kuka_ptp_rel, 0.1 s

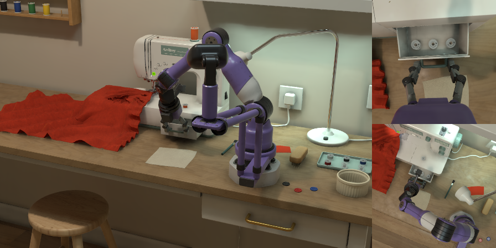R joints 2 29 110 33 35 -113, 309 -132 47, 0 -45 -89, -100 0 0, 57. Camera -388 1473 777, 35 -86 -37, -92 -38 0

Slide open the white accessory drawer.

PTP_REL {A1 -0.67, A2 -0.12, A3 0.21, A4 0.04, A5 0.10, A6 0.72}
GRIP(48.8)
